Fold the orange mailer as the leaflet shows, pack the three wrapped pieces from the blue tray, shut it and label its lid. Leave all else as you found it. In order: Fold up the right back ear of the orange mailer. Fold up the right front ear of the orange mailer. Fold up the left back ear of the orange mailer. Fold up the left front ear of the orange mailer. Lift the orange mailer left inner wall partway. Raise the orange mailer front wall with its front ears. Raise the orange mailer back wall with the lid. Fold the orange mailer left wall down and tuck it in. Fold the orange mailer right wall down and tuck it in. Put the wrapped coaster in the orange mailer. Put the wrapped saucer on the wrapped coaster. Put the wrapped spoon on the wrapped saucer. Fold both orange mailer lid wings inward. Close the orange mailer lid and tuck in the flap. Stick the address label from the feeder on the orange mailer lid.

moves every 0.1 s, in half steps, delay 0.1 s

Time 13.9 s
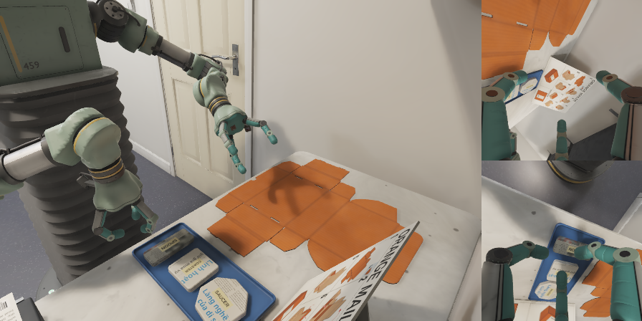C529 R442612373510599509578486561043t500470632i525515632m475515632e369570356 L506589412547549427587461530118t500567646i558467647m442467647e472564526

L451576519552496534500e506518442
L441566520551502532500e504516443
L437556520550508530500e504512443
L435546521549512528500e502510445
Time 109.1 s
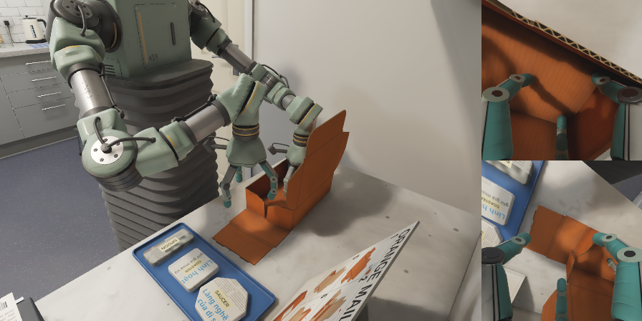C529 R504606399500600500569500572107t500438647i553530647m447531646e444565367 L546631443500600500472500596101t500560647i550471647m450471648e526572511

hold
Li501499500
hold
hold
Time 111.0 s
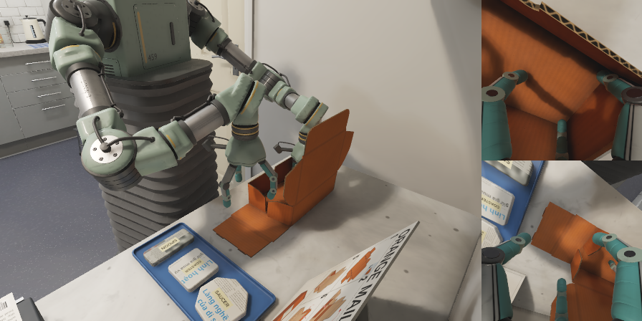C529 R504606399500600500569500572107t500438647i553530647m447531646e444565367 L551632445500600499472501596118t500568646i558467647m442467647e527571512

Lt500498501i499498500m499498500
hold
hold
R510522503 Lt500498500
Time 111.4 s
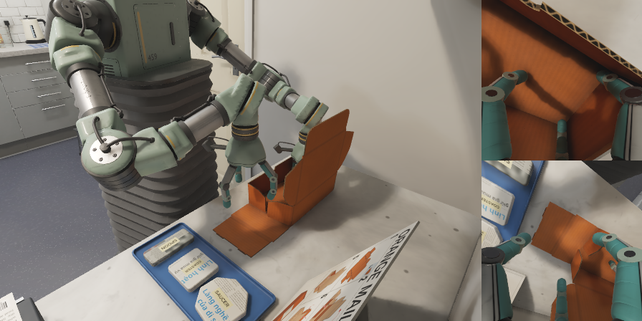C529 R504606399500600500569500572107t500438647i553530647m447531646e444566367 L550632445500600500472500596118t500568647i558467646m442467647e527571512

R517548506500498500500
R527572509 Li499498501m499498500
R531578514e506568566 Lt500497500m499497500
R537566522
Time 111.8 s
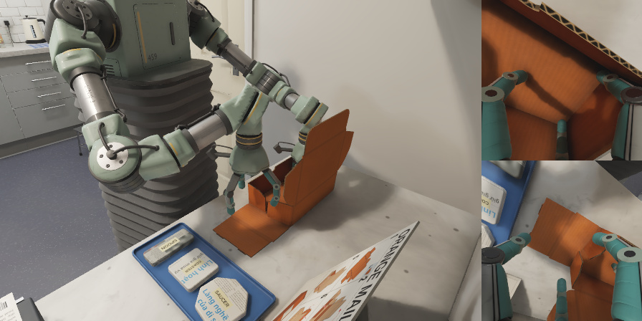C529 R506613399500600500569500573107t500438647i553530647m447531646e444570371 L550632445500600499472501596118t500568646i558467646m442467647e527571512

R540548536 Li499497501
R543528545 Lt500497501
R545514551
R548504552
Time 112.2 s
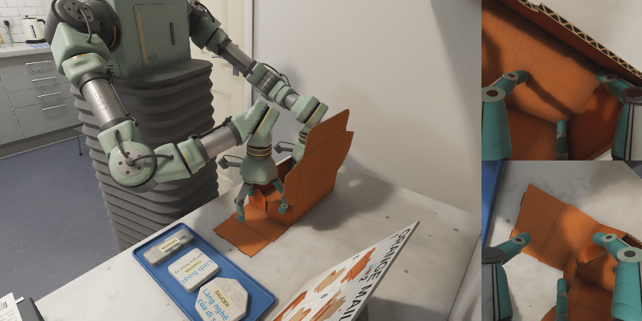C529 R513621404500600500569500573107t500438647i553530647m446530646e448577380 L550632445500600499472501596118t500567646i558467647m442466647e527571512

R549500554e551502553
R547502555i499502500
R541502546m500502500 Li499497500m499499500
R516500520i500502500m500502500
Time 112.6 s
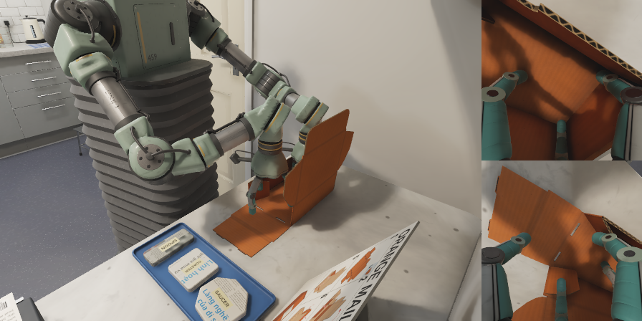C529 R520621412500600500569500573106t500438647i553530647m447530647e455578387 L550632446500600499472501596118t500567647i558467647m442466647e527571512

R489498487
R463498461i501502500
R449496445 Lt500497501
R445490440m499500500e448500447
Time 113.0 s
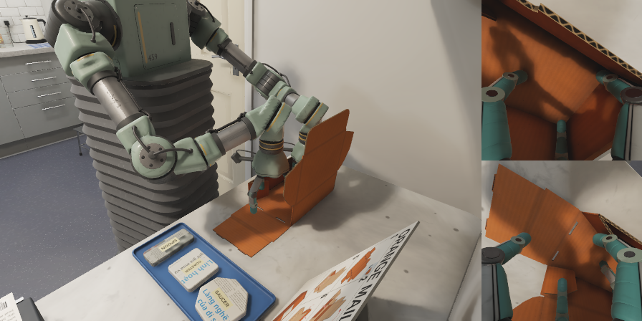C529 R519621411500600500569500573107t500438647i553532647m448532647e455577388 L550632446500600499472501596118t500567647i558467646m442466646e527571512

R442482439i501499499e447492446 Li498497500
R445462442e455478438
R449444445i500499500m499499500e463462431
R456436453e472454434 Lm499500500
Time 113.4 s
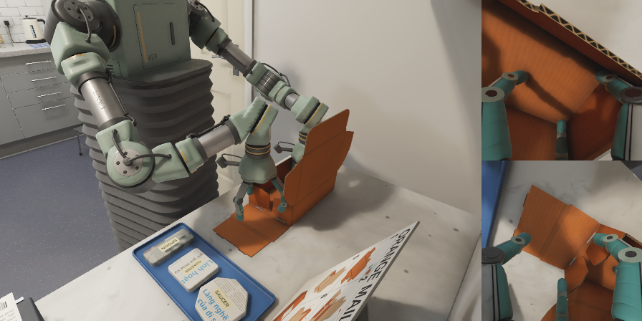C529 R510618402501600500569500573107t500438647i553531646m447532647e447577379 L550632445500600500472500596118t500567647i558466646m442466646e527571512

R462442463 L497516503500500500500
R475460475
Li498498501
R494490496 Lm500499501
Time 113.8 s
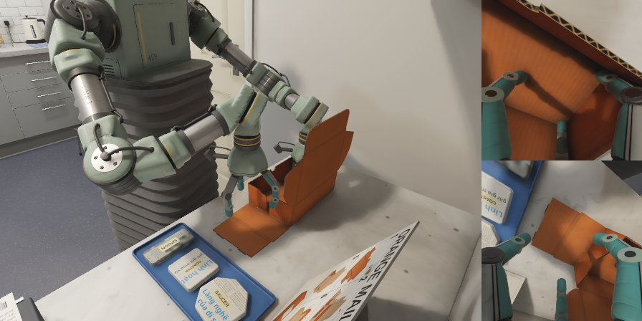C529 R505610396501600500569500573107t500438647i553531647m446531647e443570370 L550632445500600500473500596118t500567647i558466646m442466646e527571512

hold
Lt500496500m500499501
R500498500
R499500498t500504500i497497500m504498500
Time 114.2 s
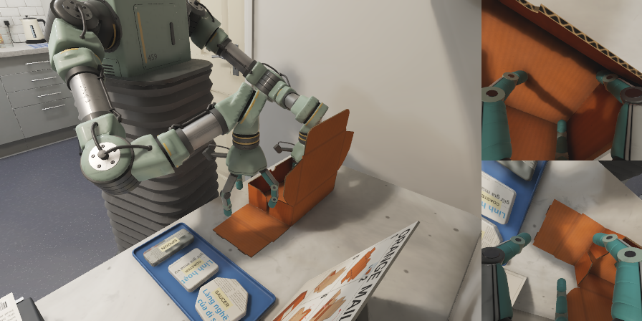C529 R504609396500600500569500573107t500438647i553531647m446531647e442569368 L550632445500600499473501596118t500567647i558467647m442467647e527571512

R493504494502500499500t500512500i490494500m511494500
R488510485505500496500i490494500 Li499497501m500499500
R482516481506500493500t500508500i490494500m511494500
R478518476508500493500t500504500i490494497m510494496 Lm501499500
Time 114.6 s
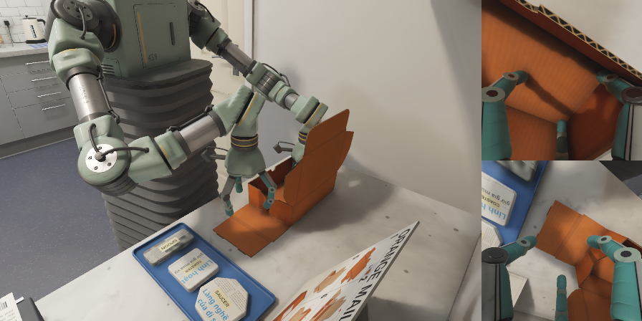C529 R503610394501600501569498573086t500449647i544526647m456525647e441570368 L550632445500600499472501596118t500567646i558467647m442467647e527571512

R478520476508498493500t500503500i490494493m510494493
R478520476508498493500t500506498i489494489m511494488
R479524480506500493500t500511492i490494489m510495490e458532512
R482528481506500493500t500512489i496498494m504498494e462534517 Lt500496501
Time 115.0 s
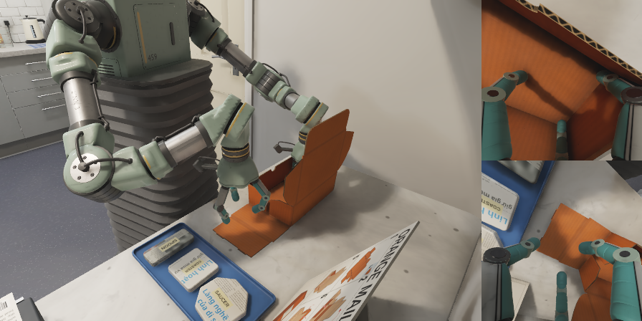C529 R500614391505600506568492573060t500456646i531518638m470517637e434574368 L550632445500600499472501596118t500567646i558467647m442466647e527571512

R483532485t500512489i497498497m503498498
R486534486505500496500t500513495i493496496m507495496 Lt500495501i499497500
R486536486505500496500t500497502i498499499m501499499 Lm501500500
R489534487505500496500t500497500
